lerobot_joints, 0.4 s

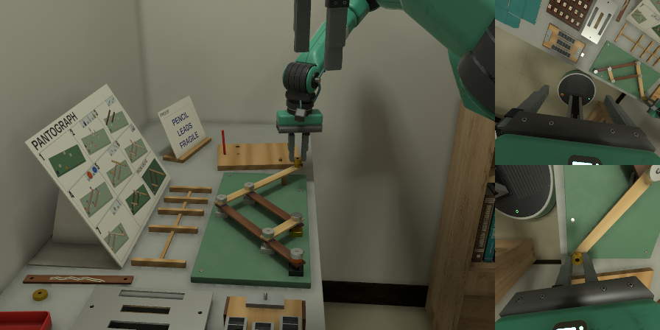R joints -16 88 -21 126 -116 62 140, 338 -452 861, 0 -1 -100, 99 -12 0, 21. L joints 91 26 -65 108 100 -114 85, 494 73 1237, 0 0 -100, 0 -100 0, 110. Torso joints 718. Base. Camera 723 698 1361, -20 -90 -40, -98 21 0
{"right_j1.pos": -16.0, "right_j2.pos": 88.4, "right_j3.pos": -21.3, "right_j4.pos": 125.5, "right_j5.pos": -116.1, "right_j6.pos": 61.8, "right_j7.pos": 139.7, "right_grip.pos": 19, "left_j1.pos": 91.3, "left_j2.pos": 25.9, "left_j3.pos": -65.0, "left_j4.pos": 108.1, "left_j5.pos": 99.6, "left_j6.pos": -113.9, "left_j7.pos": 84.5, "left_grip.pos": 100, "t1.pos": 717.7, "forward.pos": 0.0, "left.pos": 0.0, "turn_left.pos": 0.0}

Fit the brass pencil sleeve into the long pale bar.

{"right_j1.pos": -15.6, "right_j2.pos": 87.7, "right_j3.pos": -21.1, "right_j4.pos": 124.6, "right_j5.pos": -115.5, "right_j6.pos": 62.4, "right_j7.pos": 138.5, "right_grip.pos": 0, "left_j1.pos": 91.3, "left_j2.pos": 25.8, "left_j3.pos": -65.0, "left_j4.pos": 108.0, "left_j5.pos": 99.6, "left_j6.pos": -113.9, "left_j7.pos": 84.5, "left_grip.pos": 100, "t1.pos": 717.6, "forward.pos": -0.1, "left.pos": 0.0, "turn_left.pos": 0.0}
